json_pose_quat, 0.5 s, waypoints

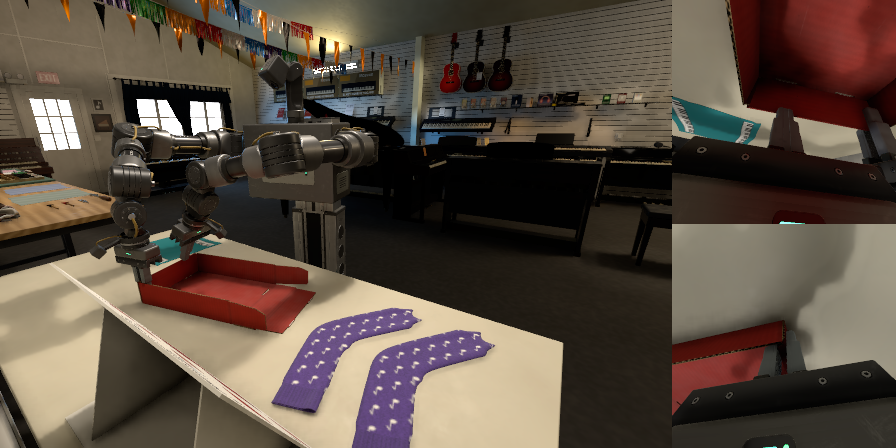R 596 -184 843, 1 0 -100, 4 -100 0, 9. L 458 -182 879, 3 -46 -89, 100 4 1, 0. Base. Camera 1098 591 1254, -88 -37 -30, -38 92 -2
{"right": {"position": [0.596, -0.184, 0.843], "rotation": [0.001, 1.000, 0.019, 0.003], "gripper": 0.009}, "left": {"position": [0.458, -0.182, 0.879], "rotation": [0.174, 0.675, 0.699, -0.161], "gripper": 0.000}, "base": [0.000, 0.000, 0.000]}

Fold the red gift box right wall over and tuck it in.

{"right": {"position": [0.596, -0.185, 0.834], "rotation": [0.001, 1.000, 0.019, 0.000], "gripper": 0.008}, "left": {"position": [0.459, -0.182, 0.865], "rotation": [0.167, 0.675, 0.701, -0.160]}}
